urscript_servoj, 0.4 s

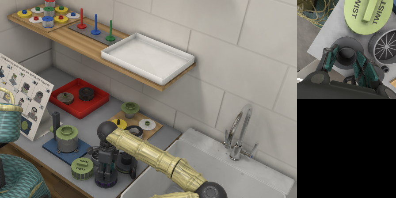R joints 121 64 79 142 -69 -90 -22, 441 -214 53, 0 -1 -100, 99 16 0, 53. Torso joints 399. Base. Camera -576 -673 1261, 78 23 -58, 35 -93 10
servoj([2.1063, 1.1142, 1.3751, 2.4803, -1.2036, -1.5725, -0.3893])
rq_move(134)
set_torso([0.399])
set_base([0.000, 0.000, 0.0000])

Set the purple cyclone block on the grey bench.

servoj([2.1050, 1.1159, 1.3737, 2.4809, -1.2060, -1.5715, -0.3906])
rq_move(86)
set_base([0.000, 0.000, 0.0002])
